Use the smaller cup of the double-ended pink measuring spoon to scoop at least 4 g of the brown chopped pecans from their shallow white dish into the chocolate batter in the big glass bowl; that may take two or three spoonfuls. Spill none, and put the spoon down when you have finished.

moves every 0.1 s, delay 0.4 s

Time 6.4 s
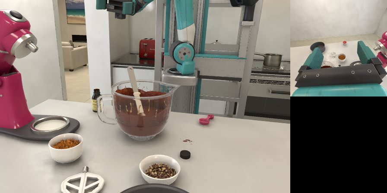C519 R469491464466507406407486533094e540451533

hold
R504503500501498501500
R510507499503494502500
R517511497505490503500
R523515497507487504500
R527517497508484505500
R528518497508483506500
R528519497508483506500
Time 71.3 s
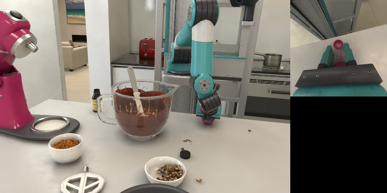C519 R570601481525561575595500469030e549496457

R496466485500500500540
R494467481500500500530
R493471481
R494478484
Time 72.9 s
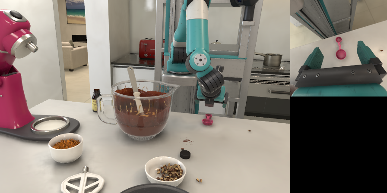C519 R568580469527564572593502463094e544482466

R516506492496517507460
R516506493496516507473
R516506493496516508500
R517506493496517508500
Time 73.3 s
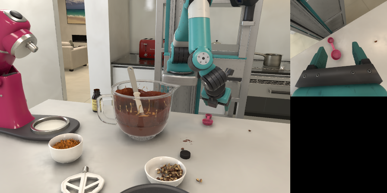C519 R575583466535571561582509443058e545481468

R516505492495517507500
R516506492496517507500
R516506493496517508500
R516506492496517508500
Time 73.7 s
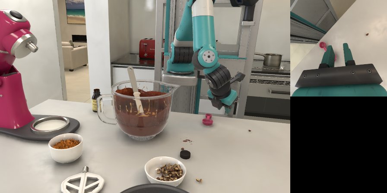C519 R582585464540578548565514425026e549479469

R515505493496516507500
R515506493496516507500
R515505493495516507500
R515506492495517507500
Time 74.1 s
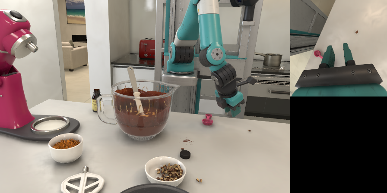C519 R589588460541585533542514410026e553477472

R515506493496517507500
R515507493496517507500
R514507493495516507500
R514509493495516507500
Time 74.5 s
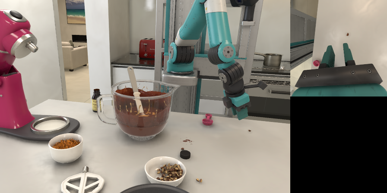C519 R595590457538591518518512402026e560475475

R515511493496517506500
R513512494497515505500
R510512495497512504500
R507509497498508503500
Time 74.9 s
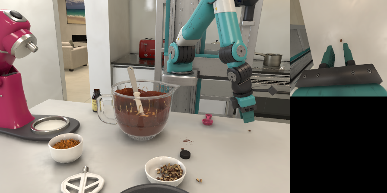C519 R602594454531595503493506400026e568475478

R503505499499504501500
R501501500
hold
R500499500500500500500
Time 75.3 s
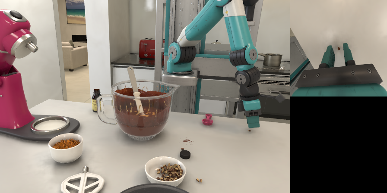C519 R607599452524597493472500404026e576478479

R499501500500501500489
R500505500500502500500
R500509501500502500500
R500509500500502500500
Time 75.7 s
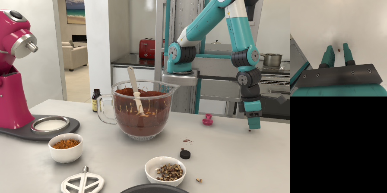C519 R607599452523597493470500404026e578479479

R500507500500502500500
R500506500500502500500
R500505500500502500500
hold
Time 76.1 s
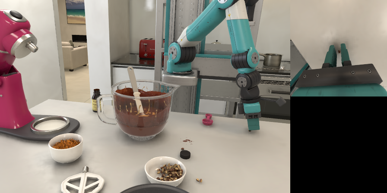C519 R607602452523597492468500405015e579480478

hold
R500500500500500500492
hold
hold
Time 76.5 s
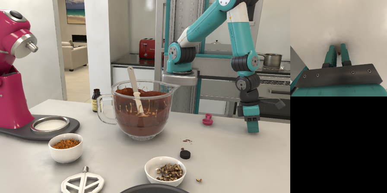C519 R607604452523597492465500406015e580482476

hold
hold
hold
hold
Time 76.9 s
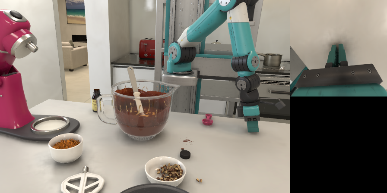C519 R607604452523597491465500406005e580482476

hold
hold
hold
hold
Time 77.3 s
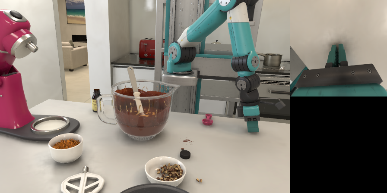C519 R607604452523597491465500406005e580482476

R500492500
R500485500
R500482501
R500484500
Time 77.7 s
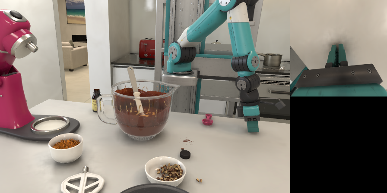C519 R607604452523597491465500406005e580482476

R500490500
hold
R500500501
hold
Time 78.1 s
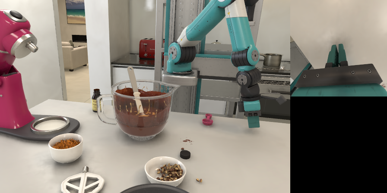C519 R607598452523597491465500406005e578478479

R500500500
hold
hold
hold
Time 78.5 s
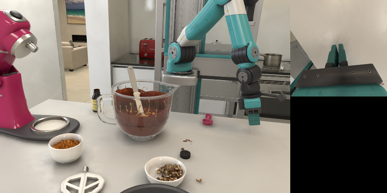C519 R607597452523597491465500406005e577477481

hold
hold
hold
hold
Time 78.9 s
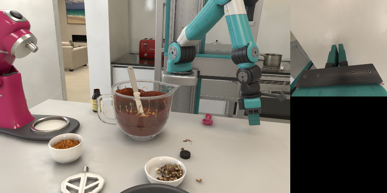C519 R607597452523597491465500406005e577477481

R499498500
R497492498501501501500
R494485495502502501500
R486479488502503501500
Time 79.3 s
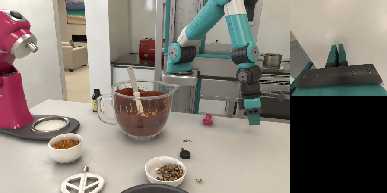C519 R607597452523597491465500406005e577477481

R478477481502504502500
R469480473502506502500
R464486469502507501500
R460491467501507500500
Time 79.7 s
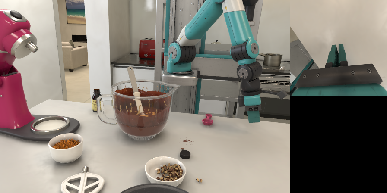C519 R605592450522597493463501407005e575475482

R459494466501507500500
R459497467501507501500
R460498467501507501500
R460499467500506500500
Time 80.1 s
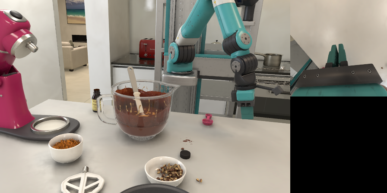C519 R592585439519598494455503411005e566471482

R459500467500506500500
R458500467500506500500
R459500467499507500500
R459500468499507500500
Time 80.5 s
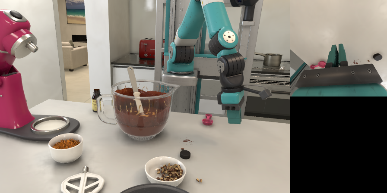C519 R575583424518598493447504416005e555473476

R459499467499506501500
R458499467499506501500
R460499468498507500500
R459501468498507500500
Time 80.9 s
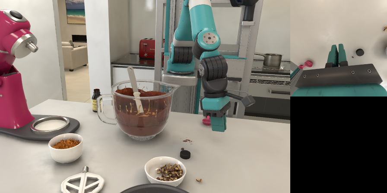C519 R557583410518598491439504421005e545478470

R458503468498507501500
R459507468497507501500
R460511469497507500500
R464519473497507499500
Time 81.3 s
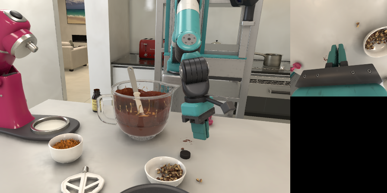C519 R540583396517598488432503427005e536485464

R471524478497506499500
R480525484497505499500
R488522490498504499500
R494517495498502499500
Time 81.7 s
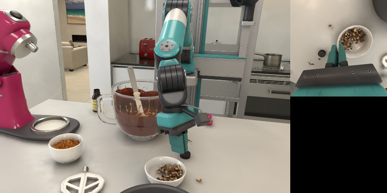C519 R522587383515597483424500434005e527497458

R497513498499501499513
R499507499499501499500
hold
hold
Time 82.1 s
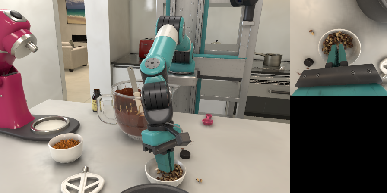C519 R515597377516597479420500440005e521510454

hold
hold
R501497500
R504487500501501501500
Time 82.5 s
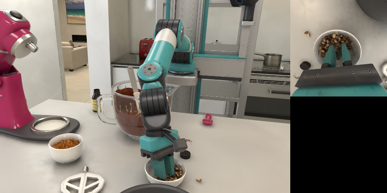C519 R514599376516596478420500440018e520513453

R509477499502502502500
R521472498502503502500
R531474498502505502514
R542487498502505501500
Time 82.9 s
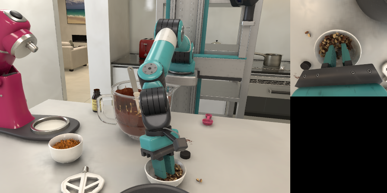C519 R514598376516596478420500441018e520512453

R543503497502505501500
R537519497501505500500
R525526498499504499500
R514526499499503499500
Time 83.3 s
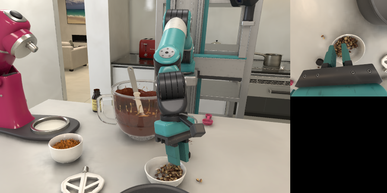C519 R524588376512597480416499445018e527505454

R508519500499502499500
R502510500
hold
R500500500
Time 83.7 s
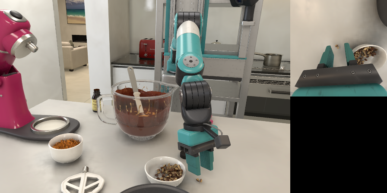C519 R538596375511597480413500451032e535506452

hold
R500500500500501500490
R499503500502504501500
R499507501504508502500
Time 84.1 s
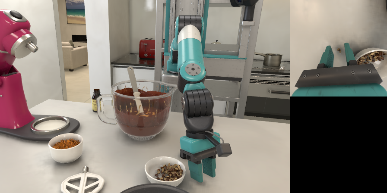C519 R539599375512597479412500452032e536509451

R499510501506511502500
R499509501506512502500
R499509501505510503500
R500506501504508502500
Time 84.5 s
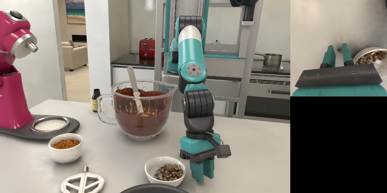C519 R539600375510598481410500455022e537510451

R499504501502505501500
hold
R500500500500500500485
hold
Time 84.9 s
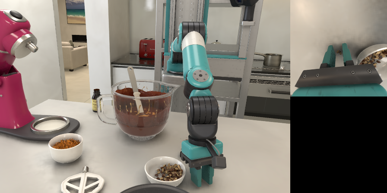C519 R539604375504599487405500470022e539514449

hold
hold
hold
hold
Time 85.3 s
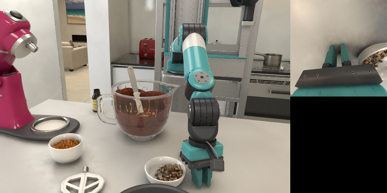C519 R538605375504599488404500473006e540516449

hold
hold
hold
hold
